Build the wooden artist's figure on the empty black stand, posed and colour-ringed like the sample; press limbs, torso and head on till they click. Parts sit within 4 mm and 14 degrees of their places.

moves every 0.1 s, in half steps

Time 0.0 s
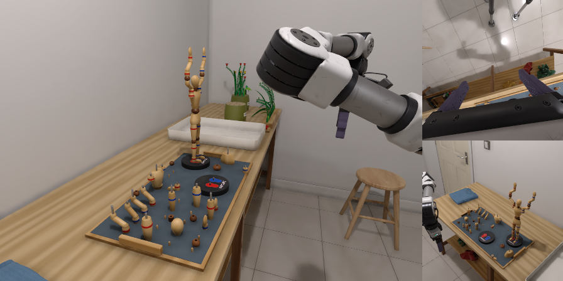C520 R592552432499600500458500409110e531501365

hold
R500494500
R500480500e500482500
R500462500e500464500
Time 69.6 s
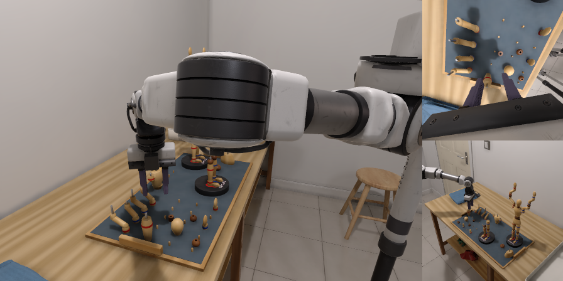C520 R462585398501600500599499517041e501509318

R472536433
R484522459
R492510481
hold
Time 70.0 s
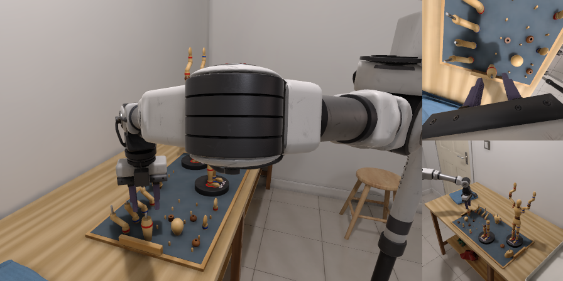C520 R458590388500600500598500519041e503511313

R501500502
hold
R500504500
R499524498
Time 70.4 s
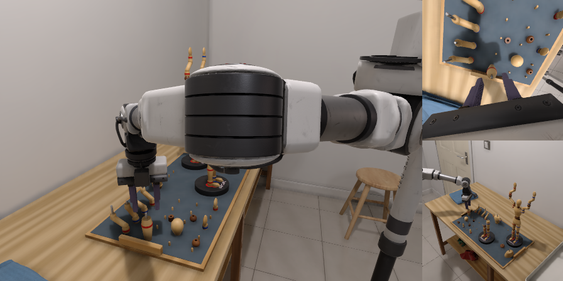C520 R457591388500600500598500519041e503511313

R499548496
R499566496
R499566498
R500548500
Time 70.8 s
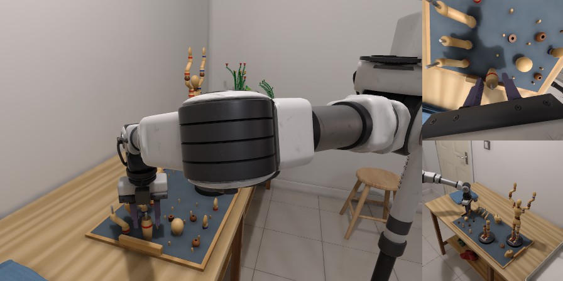C520 R457603388500600500598500519041e502517313

R501526502
R500510500
hold
hold
R500500500502500499460
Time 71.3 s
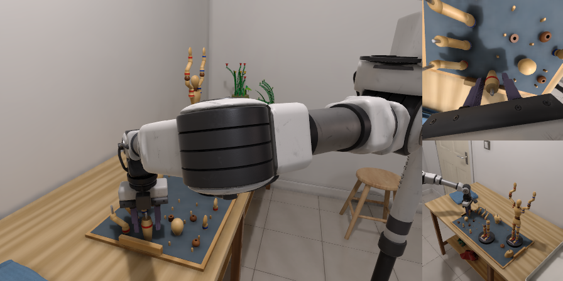C520 R457605388500600500598500519041e502519314

hold
hold
hold
hold
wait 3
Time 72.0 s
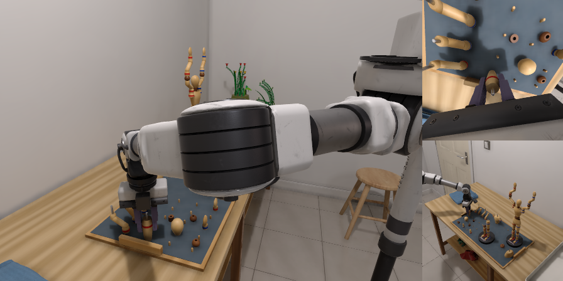C520 R457605388500600500598500519026e502519313

R500484500
R500468500
R503456503
R509456510
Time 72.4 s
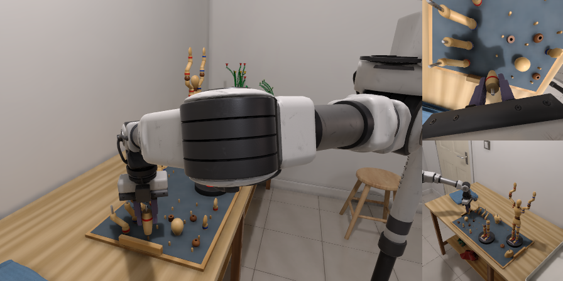C520 R458600388500600500598500519026e502516313

R520456532
R537460554
R552456578
R561452593
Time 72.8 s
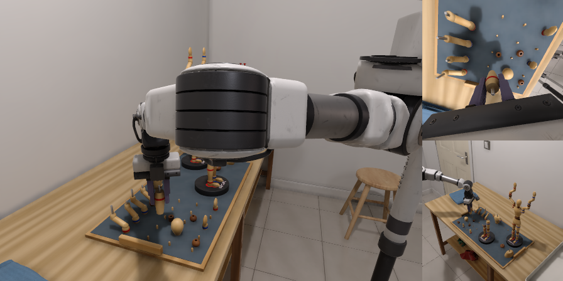C520 R466590400500600501598500519026e501511317

R566448604
R567450607
R565450608
R563448608502498499500
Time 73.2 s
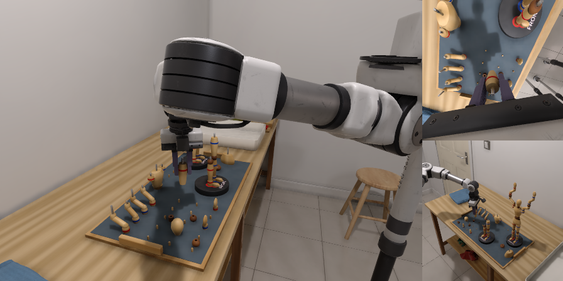C520 R479580422500600501598500519026e495505331

R563446607
R564446604
R562452598
R558458589
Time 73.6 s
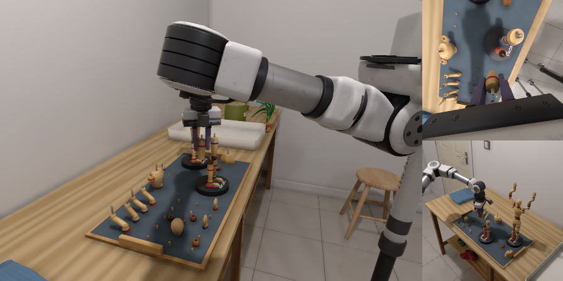C520 R492570443500600502598500520026e492500350

R545474568
R530492545
R514516521
R504528507
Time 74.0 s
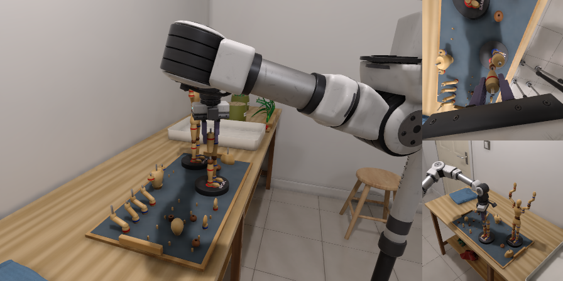C520 R497569451500600502598500520026e491499360

R500524500
hold
hold
hold
R501502502
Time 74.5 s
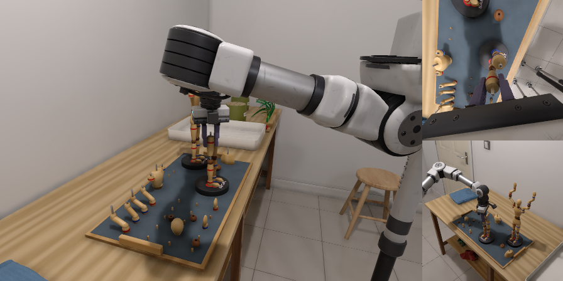C520 R497571451500600502598500520026e491500360

R501506504499500498500
R502510506501500496500
R501512504
R501512502
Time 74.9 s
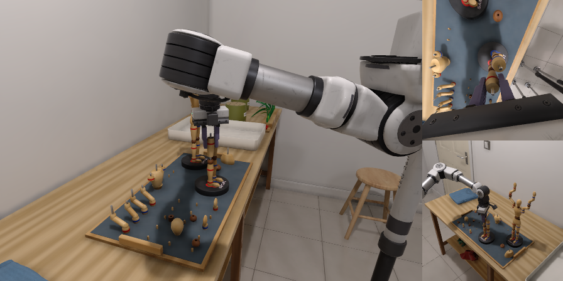C520 R497573452502600502598498520026e490502361

R502512499
R502512499
R500512500
R500512500
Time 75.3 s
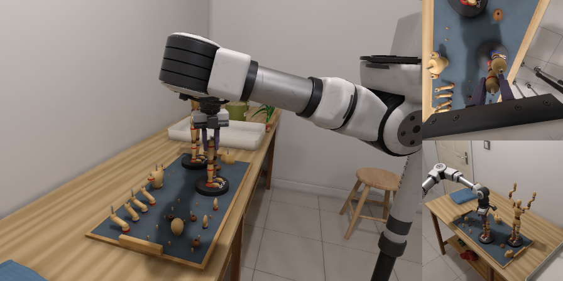C520 R498575452502600502598498520026e490503361

R500512500
R500518500
R500520500
R500502500
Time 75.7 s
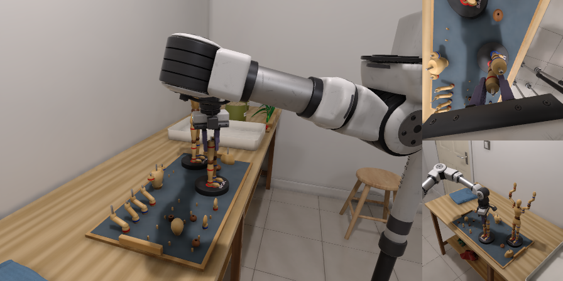C520 R498576452501600503598498520026e490503361

hold
hold
hold
hold
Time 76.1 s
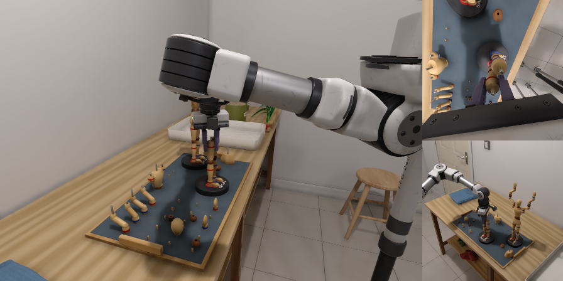C520 R498576452502600503598498520026e490503361

hold
R499498498
R499496498
R500494500
hold
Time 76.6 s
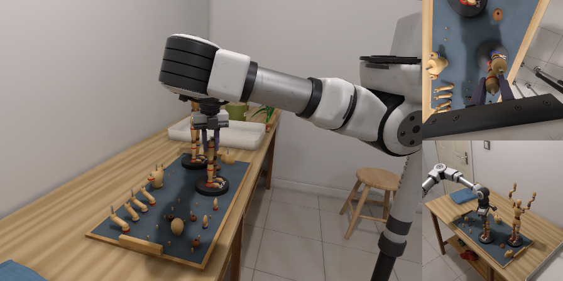C520 R498576452502600503598498520026e490503361

hold
R500500500
hold
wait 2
R499500498500500500511
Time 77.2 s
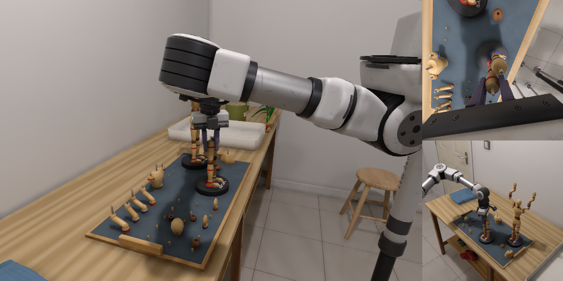C520 R498576452502600502598498520026e490503361

hold
hold
hold
hold
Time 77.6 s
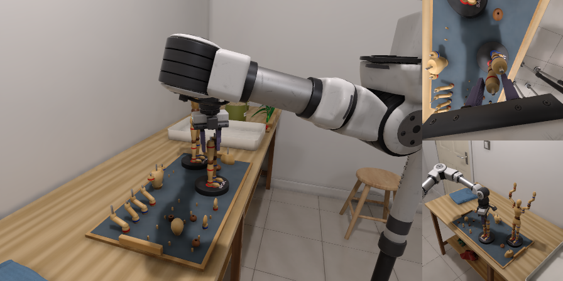C520 R498576452502600503598498520037e490503361

hold
R500492500
R500474500
R498452501
R498432501
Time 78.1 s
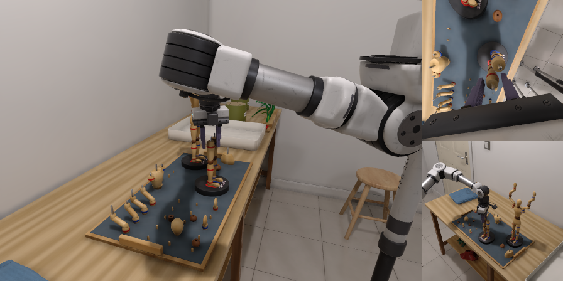C520 R498571452502600503598498520037e490501361

R503426510498498501500
R511440530498492501500
R521464558498484501506
R532492588498474501500
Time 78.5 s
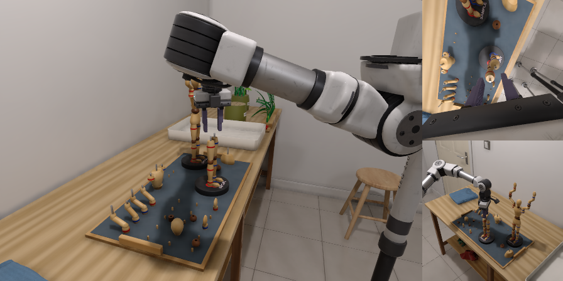C520 R500559458502600502597498525037e492495366

R540514607498468501513
R542534613498464501500
R539548610498462501500
R533564603498458501500
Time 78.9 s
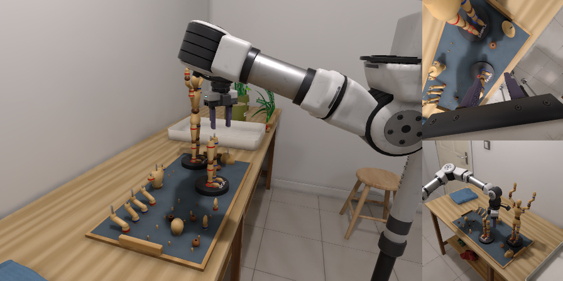C520 R508564479501600501588499548050e496497389

R529574598498458501500
R527586590498458501500
R524592582501458502500
R521594577501460502500
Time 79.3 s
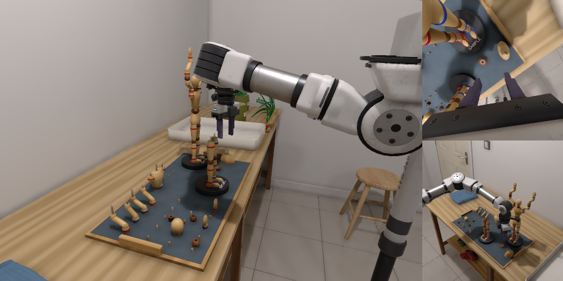C520 R513580498501600500570500571050e502507409

R518584568501466502500
R514564554501474502500
R510542535501482502500
R505520517500490500500
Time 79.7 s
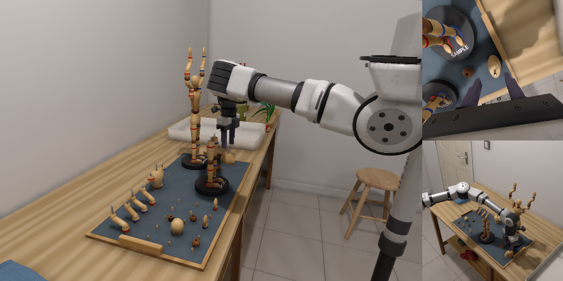C520 R516593509500600500555500583050e509516421

hold
hold
hold
R502516499500508500500
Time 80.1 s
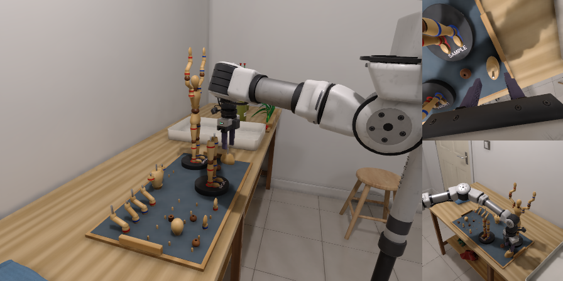C520 R516594510500600500554500584050e510516422

R502536501500514500500
R502558501
R501564502
R502562501
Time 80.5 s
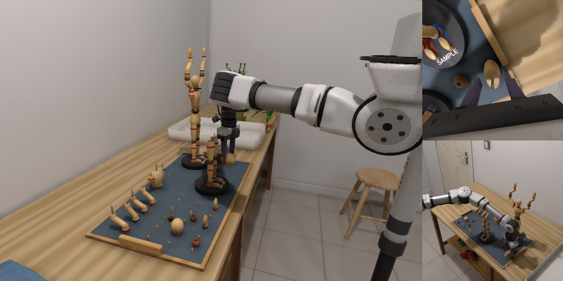C520 R517605510500600500559500581050e510522423

R502552499
R502538499
R500522500
R500510500
